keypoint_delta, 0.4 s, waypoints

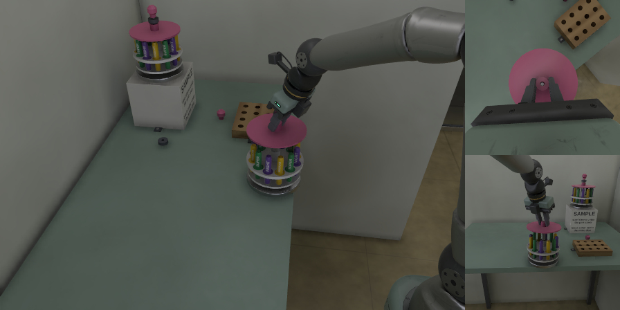R 102 580 852, -28 92 27, 69 -1 72, 24. Base. Camera 767, -1 62 78, 100 2 0

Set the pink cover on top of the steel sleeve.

R499511500505499505496499497
